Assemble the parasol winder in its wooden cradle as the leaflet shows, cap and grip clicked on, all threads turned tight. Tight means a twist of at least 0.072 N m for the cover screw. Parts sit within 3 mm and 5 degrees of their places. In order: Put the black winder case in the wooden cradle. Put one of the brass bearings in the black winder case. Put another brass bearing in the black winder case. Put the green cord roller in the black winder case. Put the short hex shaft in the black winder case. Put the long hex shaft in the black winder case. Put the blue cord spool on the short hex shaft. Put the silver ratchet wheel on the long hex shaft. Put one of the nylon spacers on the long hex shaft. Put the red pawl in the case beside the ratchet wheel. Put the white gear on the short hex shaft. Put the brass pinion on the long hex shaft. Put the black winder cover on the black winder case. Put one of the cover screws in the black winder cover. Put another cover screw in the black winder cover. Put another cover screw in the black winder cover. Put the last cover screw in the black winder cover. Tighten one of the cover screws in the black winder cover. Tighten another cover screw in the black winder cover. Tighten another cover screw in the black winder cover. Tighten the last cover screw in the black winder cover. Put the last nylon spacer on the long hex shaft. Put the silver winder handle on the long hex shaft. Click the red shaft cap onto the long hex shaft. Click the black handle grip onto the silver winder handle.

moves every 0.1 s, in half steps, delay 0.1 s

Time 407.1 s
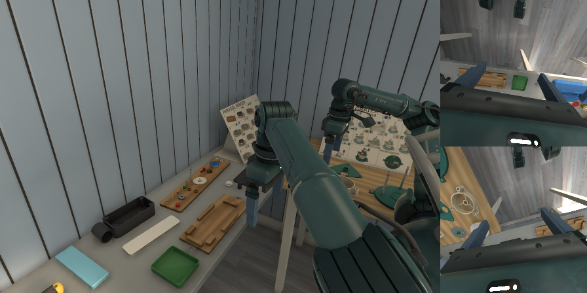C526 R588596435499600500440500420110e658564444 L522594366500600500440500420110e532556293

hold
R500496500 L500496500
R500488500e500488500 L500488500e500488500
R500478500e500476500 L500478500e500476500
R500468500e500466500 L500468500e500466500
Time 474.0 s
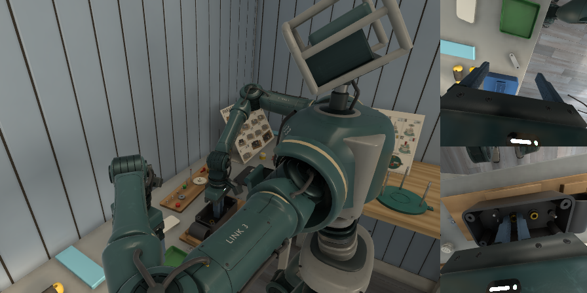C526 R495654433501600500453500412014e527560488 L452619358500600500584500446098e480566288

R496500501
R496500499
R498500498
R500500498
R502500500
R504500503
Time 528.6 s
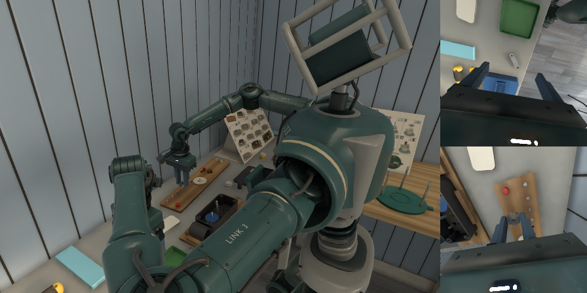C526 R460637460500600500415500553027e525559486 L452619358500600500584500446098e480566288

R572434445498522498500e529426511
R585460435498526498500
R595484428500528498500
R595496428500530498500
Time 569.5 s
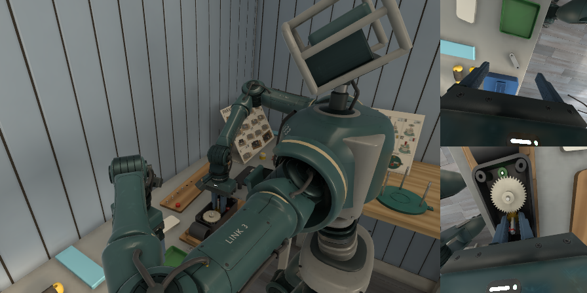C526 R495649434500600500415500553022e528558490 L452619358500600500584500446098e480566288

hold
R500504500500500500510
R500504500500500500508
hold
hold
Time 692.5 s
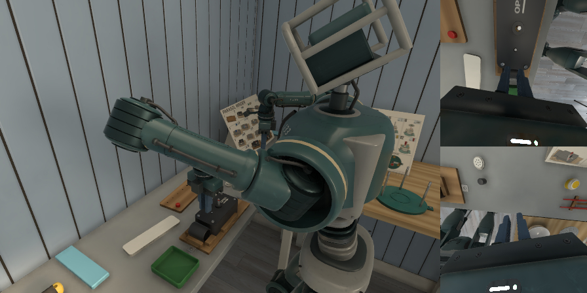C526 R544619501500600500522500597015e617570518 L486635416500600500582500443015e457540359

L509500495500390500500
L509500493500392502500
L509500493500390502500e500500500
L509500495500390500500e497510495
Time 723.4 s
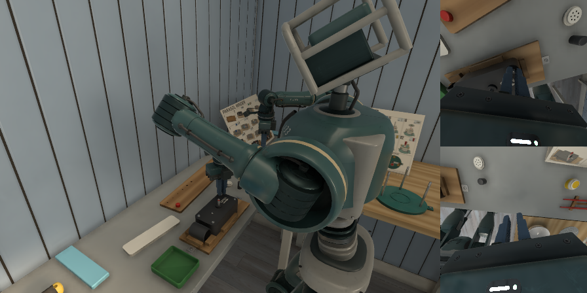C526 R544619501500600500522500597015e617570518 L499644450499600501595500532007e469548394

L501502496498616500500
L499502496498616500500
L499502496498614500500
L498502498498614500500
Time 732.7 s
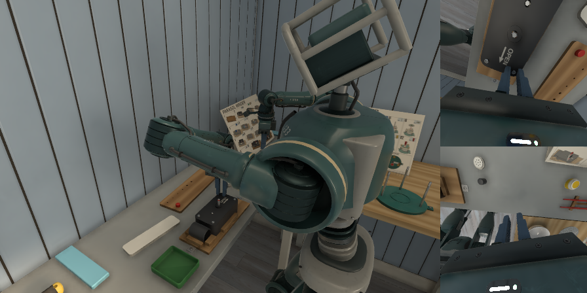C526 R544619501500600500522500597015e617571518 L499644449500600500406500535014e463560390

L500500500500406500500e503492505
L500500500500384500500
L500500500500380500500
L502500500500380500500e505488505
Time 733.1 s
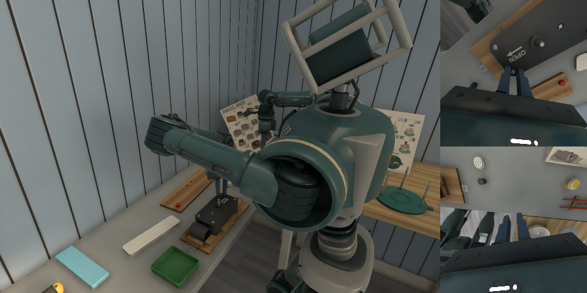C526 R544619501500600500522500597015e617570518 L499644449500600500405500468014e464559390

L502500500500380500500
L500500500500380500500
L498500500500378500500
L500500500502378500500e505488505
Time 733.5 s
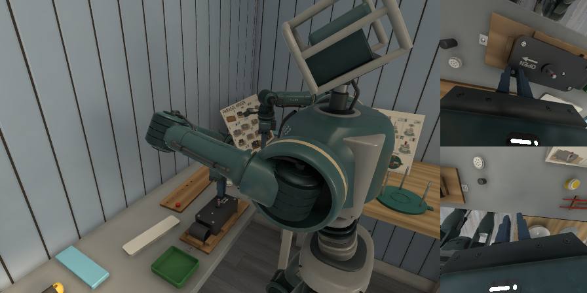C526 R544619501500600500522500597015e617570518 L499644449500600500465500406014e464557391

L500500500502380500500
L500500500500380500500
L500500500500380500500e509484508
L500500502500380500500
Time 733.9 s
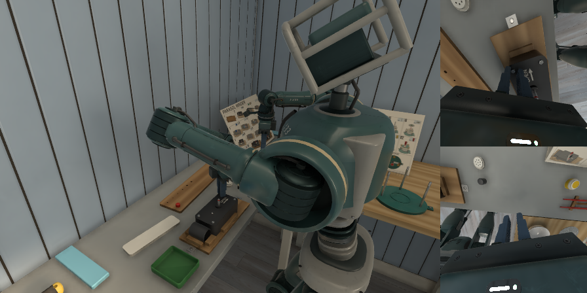C526 R544619501500600500522500597015e617570518 L499644449500600500551500414014e465555391

L500500500500380500500
L500500500500380500500
L500500500500378500500e511480508
L500500500500380500500
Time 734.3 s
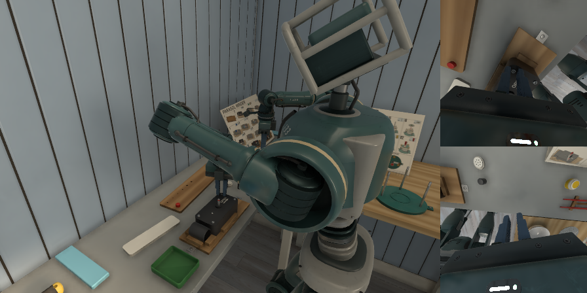C526 R544619501500600500522500597015e617570518 L499644449500600500599500486014e467551393

L500500500500380500500
L500500500502380502500
L500500500500380502500
L500500500500378500500e518476511
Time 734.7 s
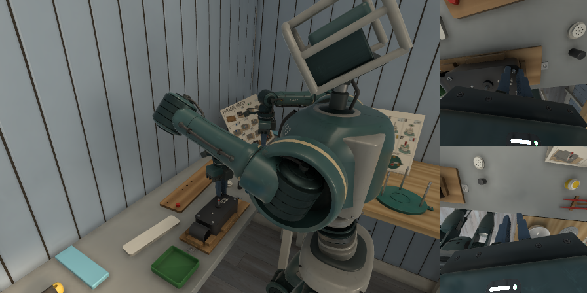C526 R544619501500600500522500597015e617570518 L499644449500600500574500568014e469547394

L500500500500378500500
L500498500502380500500
L500500500502380500500
L500500500500380500500
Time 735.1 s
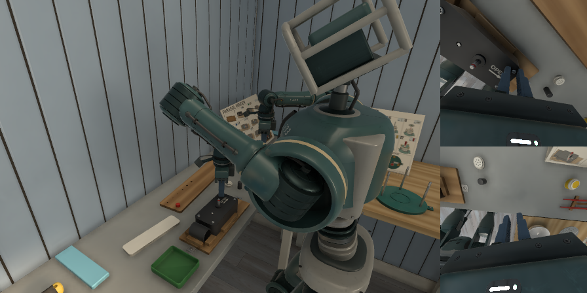C526 R544619501500600500522500597015e617570518 L499644449500600500493500600014e473542397

L500500502500386500486
L500500502500428500500
hold
hold
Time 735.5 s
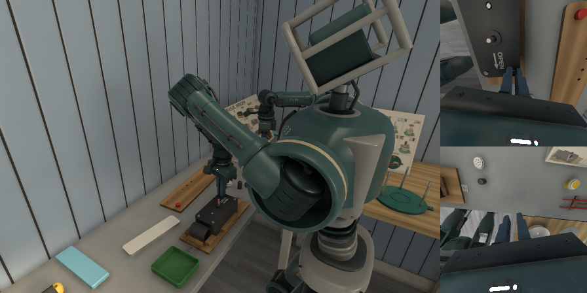C526 R544619501500600500522500597015e617570518 L499644450500600500434500575007e478538399

L500500500500508500500
L500500500500550500500
L500500500500594500500
L500500500500616500500
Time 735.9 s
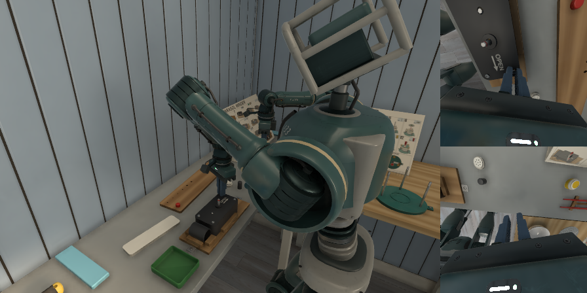C526 R544619501500600500522500597015e617570518 L499644450500600500454500589007e477539399

L500500498500620500500
L500500498500620500500
L500500498498620500500
L500502498498620500500
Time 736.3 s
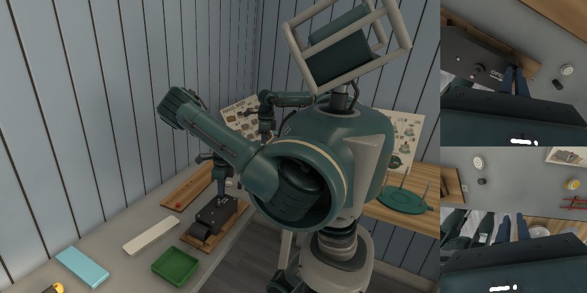C526 R544619501500600500522500597015e617570518 L499644450500600500539500592007e472544396

L500502498498620500500e487518492
L500502498498620500500
L500502498498622500500
L500502498498620500500
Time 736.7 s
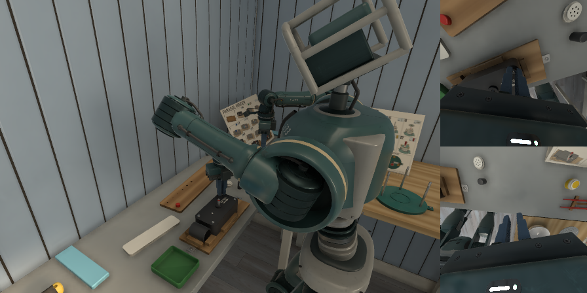C526 R544619501500600500522500597015e617570518 L499644450500600500596500527007e469549394

L500502498500620500500
L500502498500620500500e493512495
L500502498498620500500
L500502498498620500500
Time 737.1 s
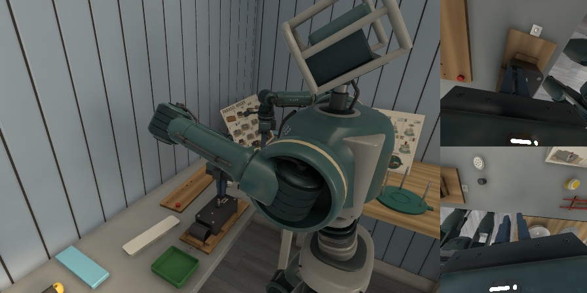C526 R544619501500600500522500597015e617570518 L499644450500600501581501442007e466552392

L498502498498620500500
L498502498498620500500
L498502498498620500500e496510497
L500502498498620500500
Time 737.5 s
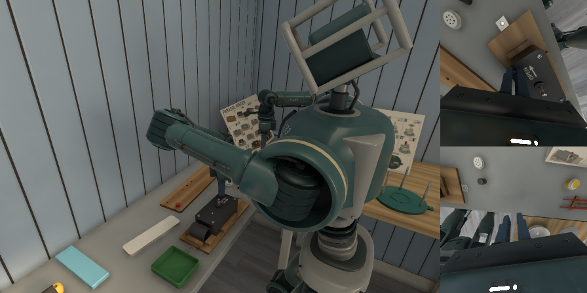C526 R544619501500600500522500597015e617570518 L499644450500600500506500400007e465556391

L500502498498620500500
L500502498498620500500
L500502498500620500500e498504498
L500502498500620500500
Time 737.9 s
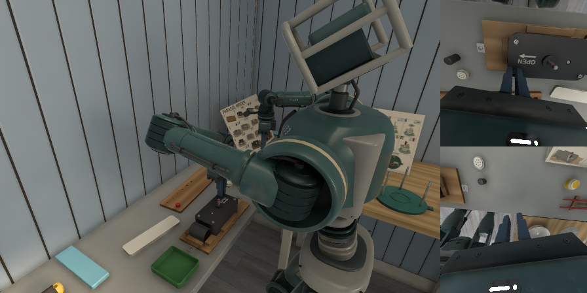C526 R544619501500600500522500597015e617570518 L499644450500600500426500433007e464558391

L500502498498620500500
L500502498498620500500
L500502498498614500500
L500502498498572500500
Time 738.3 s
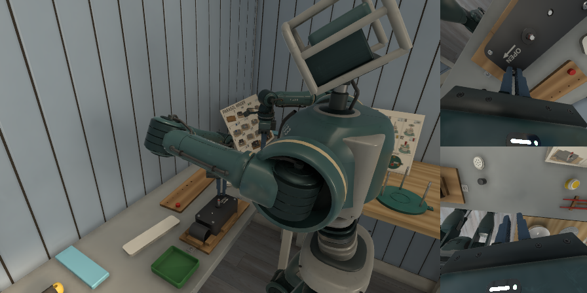C526 R544619501500600500522500597015e617570518 L499644450500600500401500514007e463560390

L500502498500526500500
hold
hold
L500500498
L500500498498498500510
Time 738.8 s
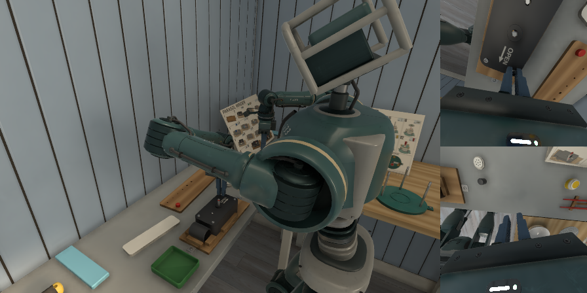C526 R544619501500600500522500597015e617570518 L499644450500600501407500536007e463560390

L500500498498498500507
hold
hold
L500498502500492500500
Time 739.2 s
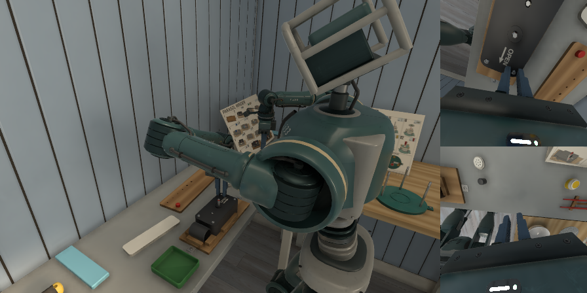C526 R544619501500600500522500597015e617570518 L499644449500600500406500535014e463560390

L500498500500454500500e504488503
L500500500502414500500
L500502500500394500500
L500500500500388500500
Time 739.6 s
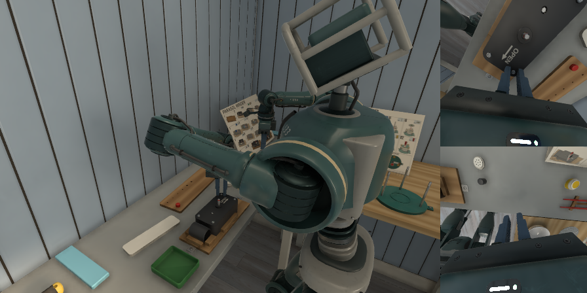C526 R544619501500600500522500597015e617571518 L499644449500600500400500503014e464559390

L500500500500388500500
L502500500500388500500
L500500500500388500500e505486505
L500500500500388502500
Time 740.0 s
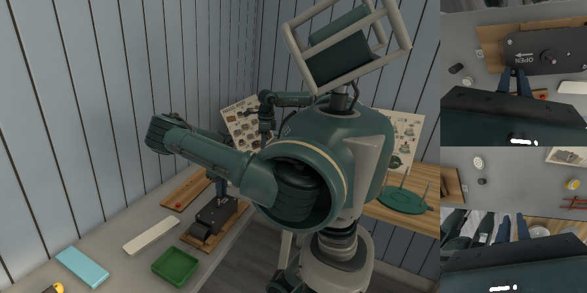C526 R544619501500600500522500597015e617571518 L499644449501600500430500429014e464558390

L500500500500388500500
L500500502502388500500
L498500500502388500500
L500500500500388500500
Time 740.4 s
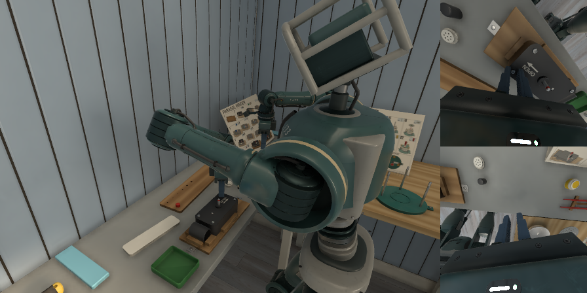C526 R544619501500600500522500597015e617570518 L499644450500600500505500400014e465555391

L500500500500388500500e507482505
L500500500500390500500
L500500500500390500500
L500500500500388500500
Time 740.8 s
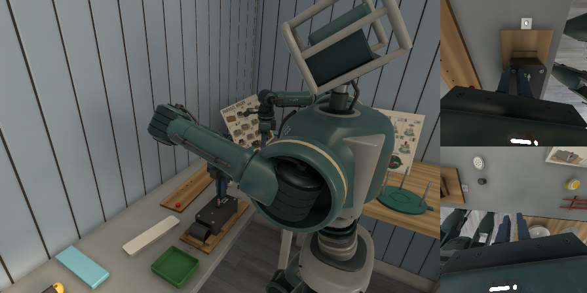C526 R544619501500600500522500597015e617570518 L499644449500600500577500436014e466553392

L500500500500388500500
L500500500502388500500
L500500500502388502500e511482508
L500500500500388500500e515478510
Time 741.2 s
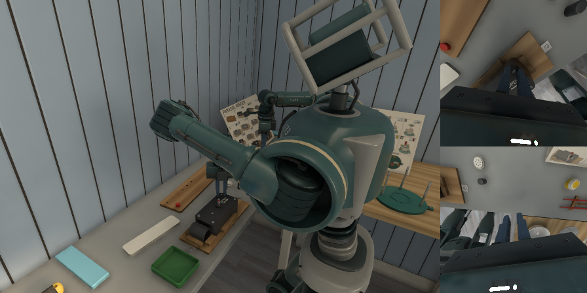C526 R544619501500600500522500597015e617570518 L499644450500600500599500513014e467550393

L500500500500388500500
L500500500500388500500
L500500500500388500500
L500500500500396500485
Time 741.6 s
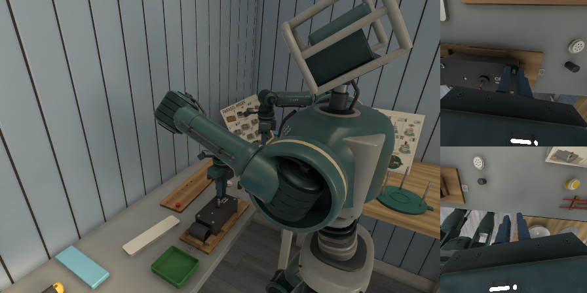C526 R544619501500600500522500597015e617570518 L499644449500600500557500582014e470546395

L500500502500434500500
L500500500500476500500
hold
L500500498500508500500
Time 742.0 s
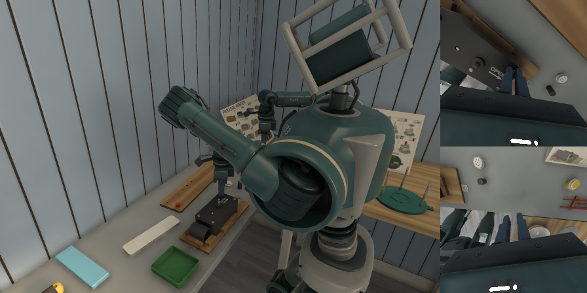C526 R544619501500600500522500597015e617570518 L499644450500600500511500599007e472544396

L500500498500546500500
L500500498500588500500
L500500498498608500500
L500500498498612500500e489518494
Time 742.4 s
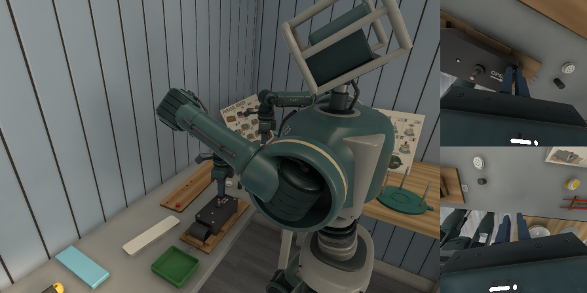C526 R544619501500600500522500597015e617570518 L499644450500600500542500591007e471545395

L500500498500614500500
L500500498500612500500
L500500498498610500500
L500500498498612500500
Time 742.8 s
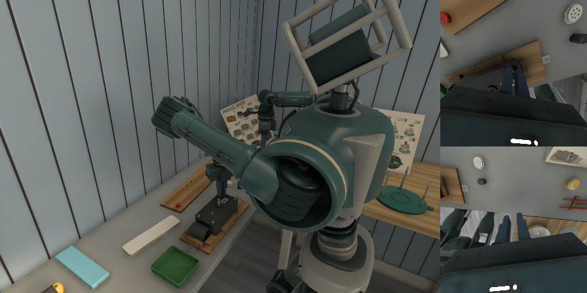C526 R544619501500600500522500597015e617570518 L499644450500600501595500530007e468549394

L500500498500612500500e493514495
L500500498500612500500
L500500498498612500500
L500502498498612502500
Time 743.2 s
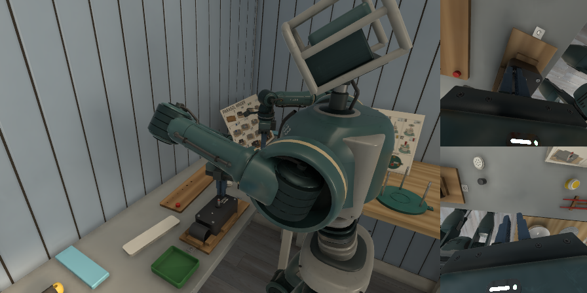C526 R544619501500600500522500597015e617570518 L499644450500600501587500450007e466553392

L500500498500610500500e496508497
L500500498500612500500
L500502498498612500500
L500500498498612500500
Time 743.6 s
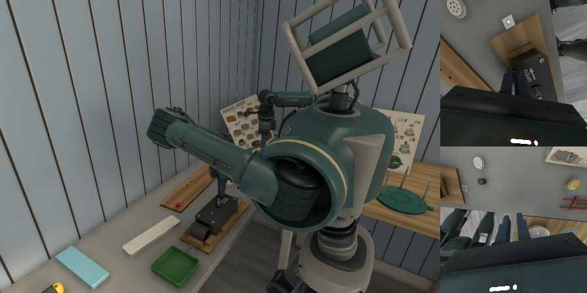C526 R544619501500600500522500597015e617570518 L499644450500600501522501403007e465555391

L500500498498612500500
L500500498500614500500e498504498
L500502498500612500500
L500502498498612500500
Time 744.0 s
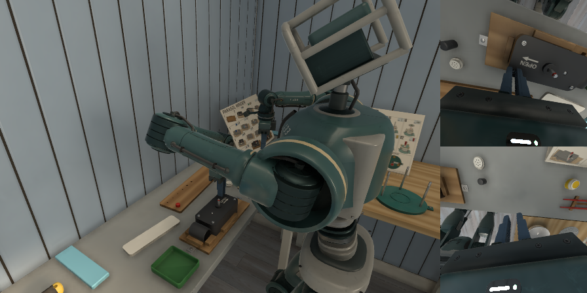C526 R544619501500600500522500597015e617570518 L499644450500600500443500418008e464557391

L498502498498612500500
L498502500500614500500
L500500500500614500500
L500500500500606500500e500498500
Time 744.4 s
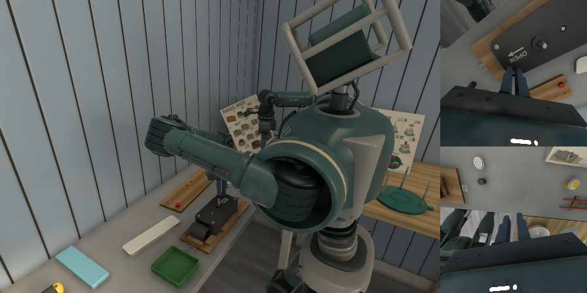C526 R544619501500600500522500597015e617571518 L499644450500600500401500486008e463560390

L500500500500566500500
hold
hold
hold
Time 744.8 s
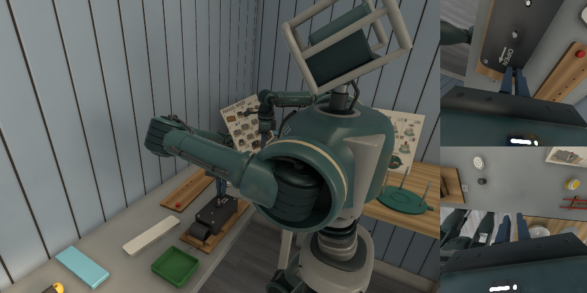C526 R544619501500600500522500597015e617570518 L499644449500600500406500535007e463559390

L502500500500502500510
L502500500500502500508
L500500500500500500500
hold
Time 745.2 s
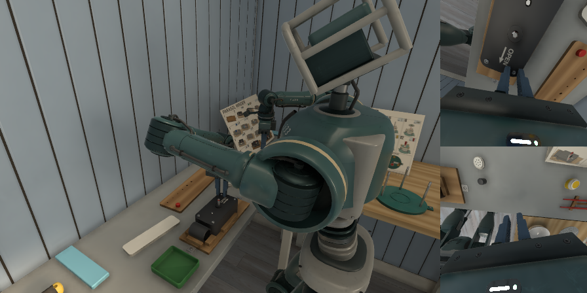C526 R544619501500600500522500597015e617570518 L499644449500600500407500536015e464559390

R489504506500492498509 L498486500500498500500
R469510517499476496500 L499458496500496500500
R443516529499458494500 L488444474500476500520
R422522542499444492500 L474450437500442500500
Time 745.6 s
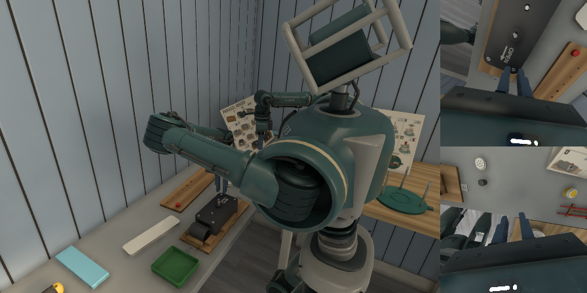C526 R539620504502600499511500599024e613571520 L499639449500600500405500533015e463557389

R407526550502434488500 L461468405500414500500
R404528553504432488500e392514507 L455486389500402500500
R404528555506430491500e395506499 L454498385500396498500
R403528559506430491500 L452500383500394498500
